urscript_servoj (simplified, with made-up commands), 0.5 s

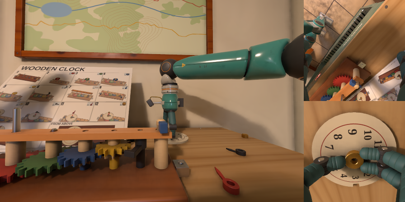R joints 94 38 -65 73 -93 96 -120, 552 -93 6, 0 0 -100, 99 -11 0, 18, tips 0 -20 129, 12 15 130, -12 16 130. L joints 63 122 -29 123 126 -96 -112, 276 392 165, 0 1 -100, 81 59 0, 126, tips 0 75 146, 12 -74 147, -12 -74 147. Torso joints 473. Base. Camera 197 -6 122, 100 -6 2, -6 -100 0
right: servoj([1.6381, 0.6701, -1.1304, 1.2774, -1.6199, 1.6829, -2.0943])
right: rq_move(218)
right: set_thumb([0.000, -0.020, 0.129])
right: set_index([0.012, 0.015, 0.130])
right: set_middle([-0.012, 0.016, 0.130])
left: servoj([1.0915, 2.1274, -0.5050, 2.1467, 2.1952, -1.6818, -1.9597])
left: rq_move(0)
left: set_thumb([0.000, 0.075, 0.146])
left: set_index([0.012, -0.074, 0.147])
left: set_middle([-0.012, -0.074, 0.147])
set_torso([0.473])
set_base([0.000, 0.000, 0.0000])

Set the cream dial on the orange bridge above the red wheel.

right: servoj([1.7320, 0.7910, -1.1034, 1.5218, -1.4772, 1.7646, -1.9345])
right: rq_move(248)
right: set_thumb([0.000, -0.017, 0.128])
right: set_index([0.012, 0.013, 0.130])
right: set_middle([-0.012, 0.013, 0.129])
left: set_thumb([0.000, 0.075, 0.145])
